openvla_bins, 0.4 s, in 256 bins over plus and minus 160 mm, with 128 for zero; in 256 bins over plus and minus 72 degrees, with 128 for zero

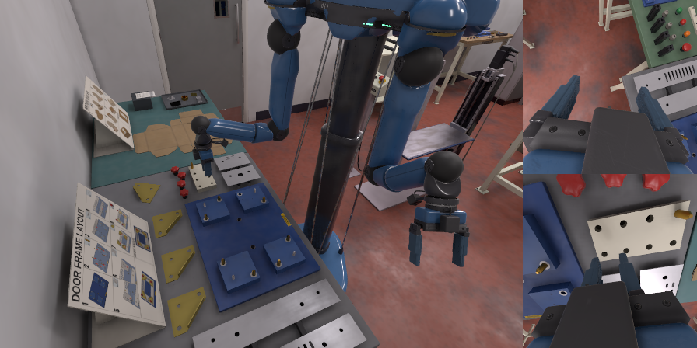R -237 -15 1210, -2 77 64, -41 -59 70, 30. L 420 206 666, -3 100 7, -100 -3 -1, 94. Base. Camera 861, 3 -77 -64

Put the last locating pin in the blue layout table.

73 89 173 128 128 128 82 128 128 128 128 128 128 255 128 128 128
